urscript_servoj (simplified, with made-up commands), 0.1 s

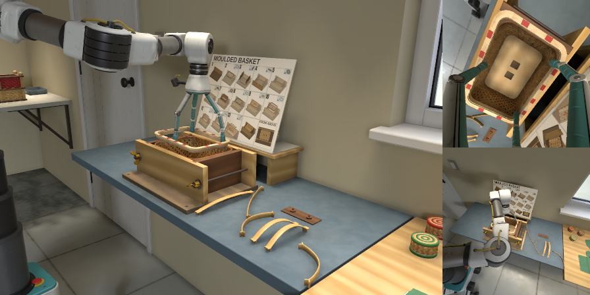R joints 49 70 -52 101 80 -92 33, 501 -482 155, -5 4 -100, 99 -11 -5, 163, tips 0 -81 202, 79 44 200, -81 47 199. Torso joints 451. Base. Camera -348 -1384 483, 70 65 -28, 68 -73 0
servoj([0.8519, 1.2284, -0.9040, 1.7648, 1.3961, -1.6109, 0.5679])
rq_move(17)
set_thumb([0.000, -0.081, 0.202])
set_index([0.079, 0.044, 0.200])
set_middle([-0.081, 0.047, 0.199])
set_torso([0.451])
set_base([0.000, 0.000, 0.0000])

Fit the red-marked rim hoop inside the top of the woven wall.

servoj([0.8489, 1.2308, -0.9050, 1.7656, 1.3908, -1.6064, 0.5636])
rq_move(0)
set_thumb([0.000, -0.111, 0.192])
set_index([0.090, 0.069, 0.190])
set_middle([-0.083, 0.063, 0.195])
set_base([0.000, 0.000, -0.0002])
